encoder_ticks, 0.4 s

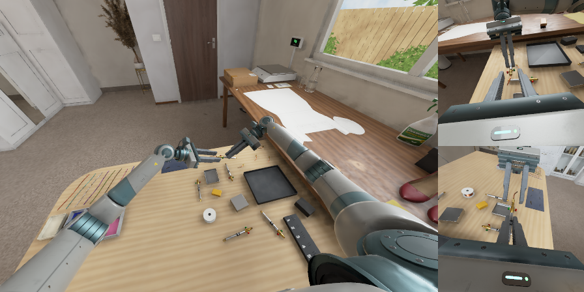R joints 45 39 -33 70 -74 90 -81, 651 -239 95, -9 83 -55, 99 11 0, 9. L joints 49 14 -55 86 -98 50 -41, 642 -167 116, 10 -89 -45, -100 -9 -3, 38. Torso joints 622. Base. Head -17 41. Camera 136 -26 655, 71 -22 -66, -29 -96 0
2563,2487,1669,2845,1210,3074,1130,9,2600,2207,1418,3030,935,2620,1584,38,622,0,0,2048,1853,2518

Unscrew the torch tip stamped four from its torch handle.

2563,2488,1669,2846,1211,3075,1131,0,2610,2213,1402,3028,953,2610,1149,0,621,0,0,2048,1854,2518
